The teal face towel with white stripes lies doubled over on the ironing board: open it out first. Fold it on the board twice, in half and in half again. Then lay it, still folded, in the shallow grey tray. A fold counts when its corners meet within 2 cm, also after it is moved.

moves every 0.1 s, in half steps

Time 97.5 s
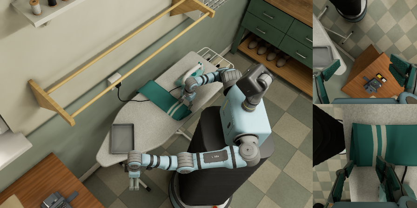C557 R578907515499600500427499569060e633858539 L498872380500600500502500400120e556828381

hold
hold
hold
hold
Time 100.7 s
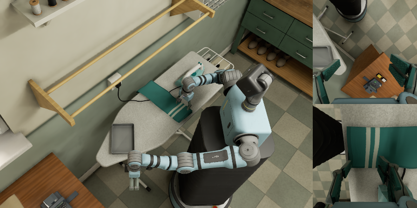C557 R575906515501600499428501569070e629860537 L498872380500600500502500400120e556829381

hold
hold
hold
hold
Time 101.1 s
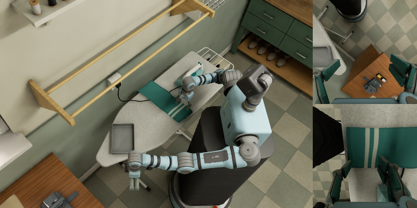C557 R575906515501600500428501569070e629860537 L498872380500600500502500400120e556828381

hold
hold
hold
R477506511500500500491
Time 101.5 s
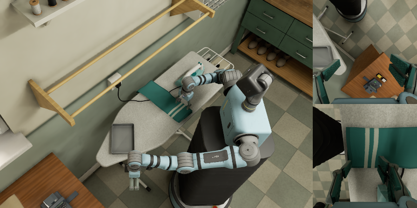C557 R575906515501600500428501569070e629860537 L498872380500600500502500400120e556828381

R451514521501500501482
R439520525
R443522524501500501494
R459528517
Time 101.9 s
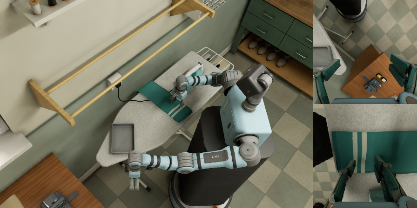C557 R564910519501600500428501569050e621863533 L498872380500600500502500400120e556829381

R477532511
R493530504
R499526501
R500518500
